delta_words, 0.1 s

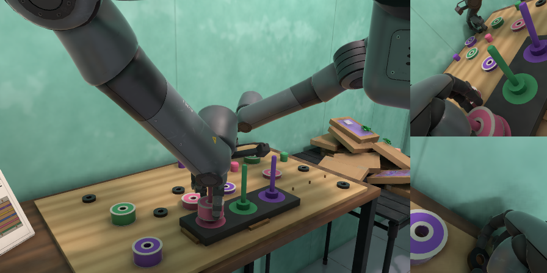R 76 437 1152, 0 100 0, -46 0 89, 15, tips 17 24 107, 26 67 108, 6 44 70, -13 40 62. L 15 371 690, -1 100 0, 17 0 -98, 67, tips 17 -5 124, 27 -88 125, 6 -88 125, -13 -40 66. Camera 447, 0 31 95, 100 0 0

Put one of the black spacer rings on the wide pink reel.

R right 2 down 3 tipaway 0 close 15t500506499i499492498m500500498r500500498 L down 1 away 2 tipaway 0 open 1t500500500i500500500m500500500r500500500
